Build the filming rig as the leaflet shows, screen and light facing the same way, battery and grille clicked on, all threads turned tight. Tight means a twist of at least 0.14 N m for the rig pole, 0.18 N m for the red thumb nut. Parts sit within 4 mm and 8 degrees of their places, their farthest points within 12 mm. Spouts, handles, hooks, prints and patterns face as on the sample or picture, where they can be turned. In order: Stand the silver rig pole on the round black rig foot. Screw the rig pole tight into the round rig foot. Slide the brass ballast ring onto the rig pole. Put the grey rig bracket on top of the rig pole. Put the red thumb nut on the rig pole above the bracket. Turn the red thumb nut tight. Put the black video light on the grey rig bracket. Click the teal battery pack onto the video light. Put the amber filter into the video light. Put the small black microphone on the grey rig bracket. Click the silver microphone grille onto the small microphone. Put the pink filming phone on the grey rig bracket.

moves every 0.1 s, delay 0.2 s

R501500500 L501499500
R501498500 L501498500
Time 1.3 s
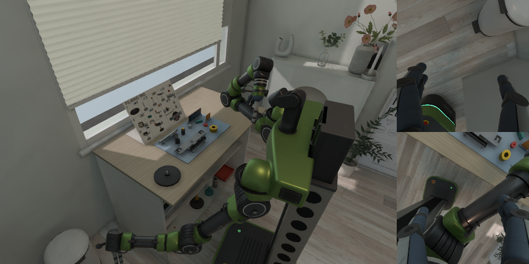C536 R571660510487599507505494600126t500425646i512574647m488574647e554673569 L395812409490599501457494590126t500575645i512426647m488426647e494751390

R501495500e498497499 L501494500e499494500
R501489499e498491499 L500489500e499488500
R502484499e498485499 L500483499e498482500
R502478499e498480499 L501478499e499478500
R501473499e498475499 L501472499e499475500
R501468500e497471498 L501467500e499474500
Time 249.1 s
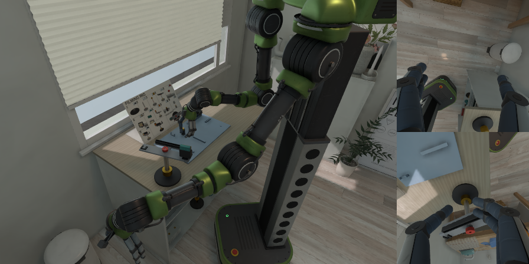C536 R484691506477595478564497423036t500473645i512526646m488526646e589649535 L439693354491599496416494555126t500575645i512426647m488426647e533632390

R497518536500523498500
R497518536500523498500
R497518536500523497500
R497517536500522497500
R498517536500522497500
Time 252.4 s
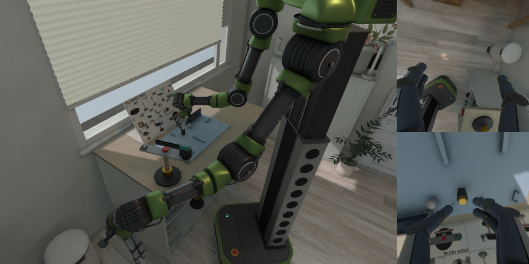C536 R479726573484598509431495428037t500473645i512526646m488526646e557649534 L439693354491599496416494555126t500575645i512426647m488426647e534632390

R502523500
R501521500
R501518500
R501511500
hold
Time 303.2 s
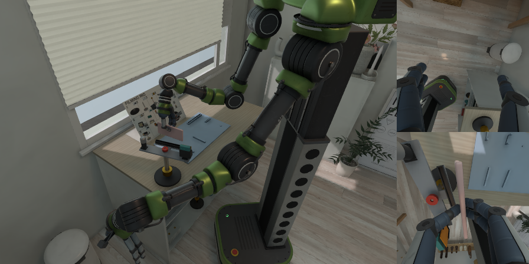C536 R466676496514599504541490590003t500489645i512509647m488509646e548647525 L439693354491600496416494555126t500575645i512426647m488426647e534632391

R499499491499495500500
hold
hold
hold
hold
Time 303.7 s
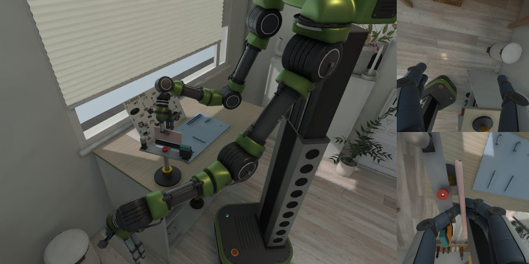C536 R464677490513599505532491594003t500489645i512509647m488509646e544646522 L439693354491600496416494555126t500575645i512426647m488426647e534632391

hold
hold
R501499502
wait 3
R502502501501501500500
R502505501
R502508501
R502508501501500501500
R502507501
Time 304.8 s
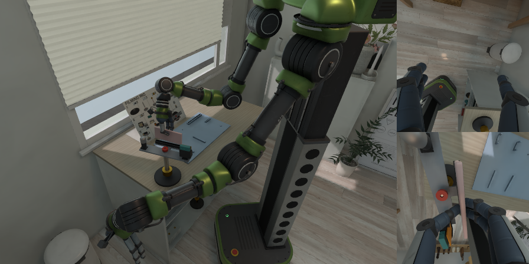C536 R465678490513599506533490594003t500489645i512509647m488509646e544646522 L439693354491599496416494555126t500575645i512426647m488426647e534632391

R502506501
R502505501
R503504501
R504501500
R504500500
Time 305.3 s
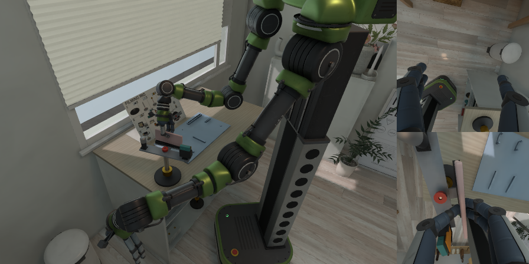C536 R465681490513599507533489594003t500489645i512509647m488509646e546646523 L439693354491599496416494555126t500575645i512426647m488426647e534632391

R503499500499500499500
R501500501499500498500
R500501501499500497500
R500502502499500497500
R500502502499500496500
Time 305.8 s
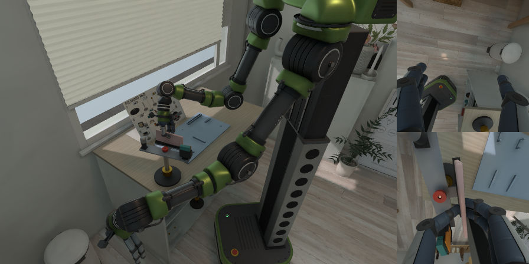C536 R466682490514599506533490594003t500489645i512509647m488509646e546646523 L439693354491599496416494555126t500575645i512426647m488426647e534632391

R500502502499500496500
R500502501498500497500
R500502501498500497500
hold
hold
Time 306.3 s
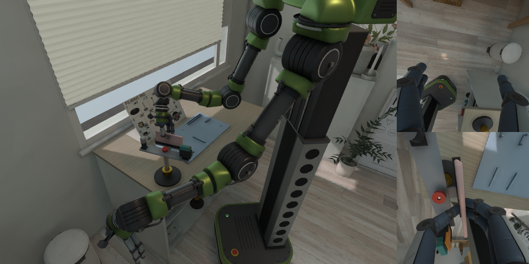C536 R465683490519598504532490594002t500489645i512509646m488509646e543645523 L439693354491600496416494555126t500575645i512426647m488426647e534632391

R501499501
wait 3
R501501501
R501503501
R501504501
R501504501
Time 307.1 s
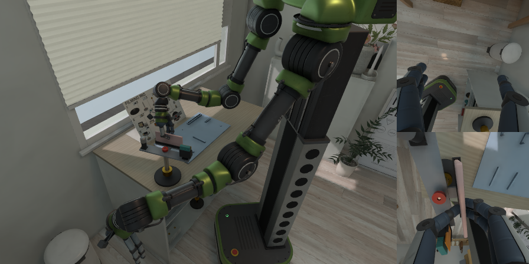C536 R465684490520598503532490594002t500489645i512509646m488509646e543645523 L439693354491600496416494555126t500575645i512426647m488426647e534632391

R501503501
R501503501
hold
R501499501
Rt500520490m500482491
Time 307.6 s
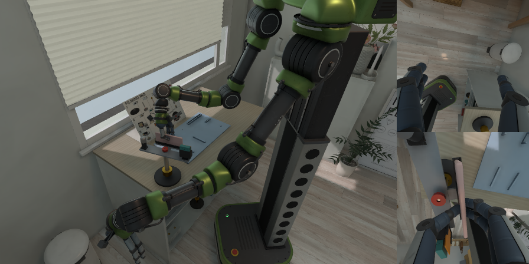C536 R465685490520598503532490594002t500490644i512509646m488509646e543645523 L439693354491599496416494555126t500575645i512426647m488426647e534632391

hold
hold
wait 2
Rt500516492i500485493m500486493
Rt500506498i500494498m500494498
Rt500499500i500501500m500501500
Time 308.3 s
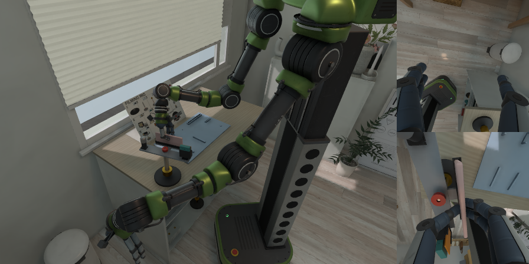C536 R465685490520598503532490594004t500489645i512509647m488510646e543645523 L439693354491599496416494555126t500575645i512426647m488426647e534632391

Rt500498500i500502500m500502500
Rt500497500i500503500m500503500
R501500501t500497500i500504500m500504500
Rt500492500i500509500m500508500
Rt500494500
hold
Ri500502500
hold
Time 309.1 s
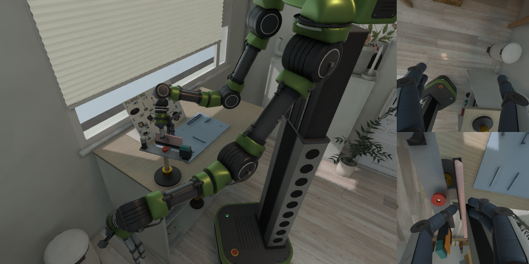C536 R465685490521598503532490594021t500480645i512519647m488518646e543645523 L439693354491599496416494555126t500575645i512426647m488426647e534632391

Rt500499501m500501500
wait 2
R501492501
R501484501
R502474500
R506469499t500497500i500504500m500504500
R519473496t500488500i500512500m500512500
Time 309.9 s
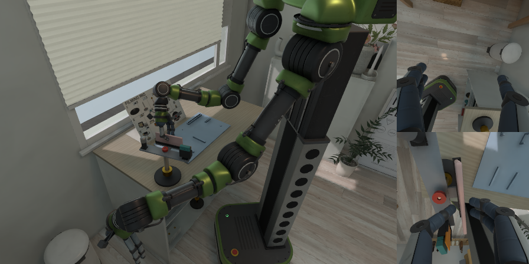C536 R465682490520598503532490594024t500479646i512520647m488520647e542645523 L439693354491599496416494555126t500575645i512426647m488426647e534632391

R534481493t500488500i500512500m500512500
R548489490
R556491488
R560492486
R561493486
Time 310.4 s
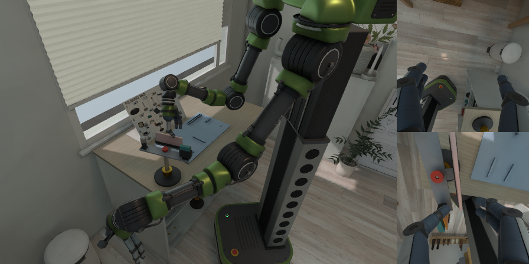C536 R479673486520598503532490594049t500467646i512532647m488532647e552648523 L439693354491600496416494555126t500575645i512426647m488426647e534632391

R559494486
R555495488
R548495489
R540496492
R530496494
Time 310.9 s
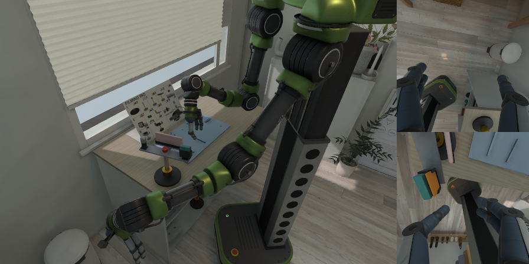C536 R504670479520598503532490594049t500466646i512532647m488533647e570651527 L439693354491600496416494555126t500575645i512426647m488426647e533632390

R522497496
R513499498
hold
R502500501500500500500
hold
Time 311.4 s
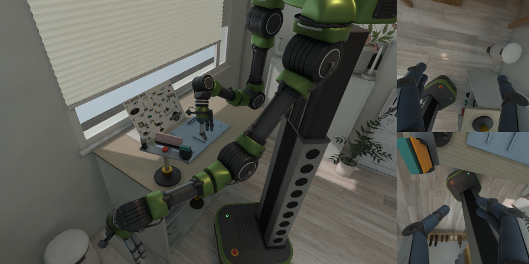C536 R513669477520598503532490594049t500466646i512532647m488533647e575651530 L439693354491599496416494555126t500575645i512426647m488426647e533632390

hold
hold
hold
hold
hold
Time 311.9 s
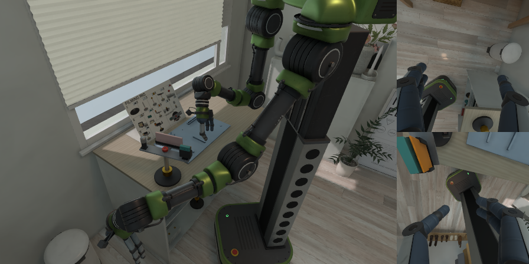C536 R513669477520598503532490594049t500466646i512532647m488533647e575651530 L439693354491599496416494555126t500575645i512426647m488426647e533632390

hold
hold
hold
hold
hold
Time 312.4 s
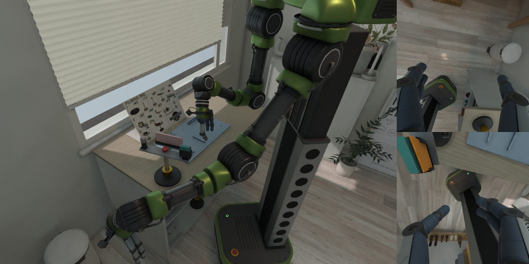C536 R513669477520598503532490594049t500466646i512532647m488533647e575651530 L439693354491599496416494555126t500575645i512426647m488426647e533632390

done
